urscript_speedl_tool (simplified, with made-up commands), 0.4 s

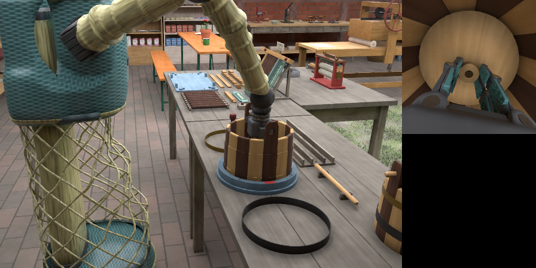R 216 590 1295, 0 100 0, 98 0 18, 38. Base. Camera 666, 0 36 93, 100 -1 0

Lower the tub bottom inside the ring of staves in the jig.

speedl(in_tool([0.001, 0.000, 0.007, 0.00, 0.00, 0.00]), a=5)
rq_move(118)
set_base([0.000, 0.000, 0.000])
